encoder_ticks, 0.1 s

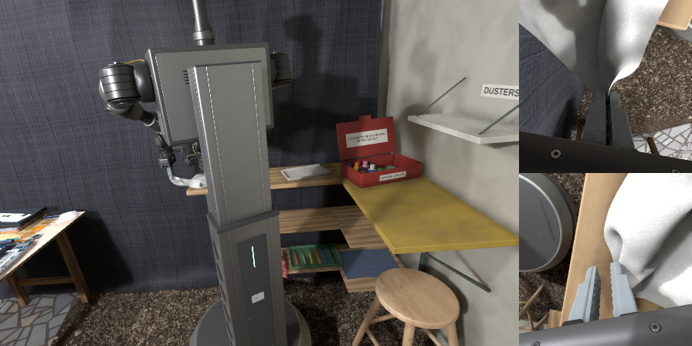R joints 78 -4 -124 81 -55 -7 83, 455 -21 27, 0 0 -100, 100 5 0, 13. L joints 81 9 -121 67 -57 4 36, 573 147 56, 0 0 -100, -91 42 1, 3. Torso joints 838. Base. Camera -852 238 548, 86 -36 -36, -42 -90 -8
2937,2007,632,2970,1422,1971,2996,13,2968,2154,675,2809,1398,2089,2463,3,838,0,0,2048

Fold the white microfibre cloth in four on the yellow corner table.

2925,2004,627,2954,1429,1968,2985,13,2968,2154,674,2809,1398,2089,2462,2,838,0,0,2048
